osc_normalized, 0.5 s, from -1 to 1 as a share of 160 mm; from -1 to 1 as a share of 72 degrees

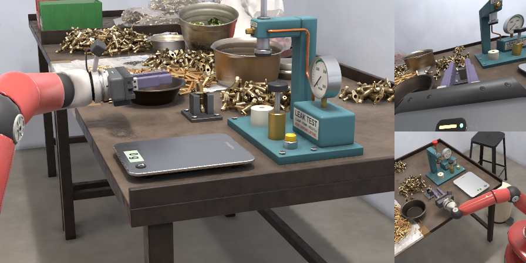R 528 510 854, 100 -3 6, -4 -100 0, 24. Camera 192 -803 1145, 28 91 -29, 95 -30 -1

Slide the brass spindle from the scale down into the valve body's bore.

done
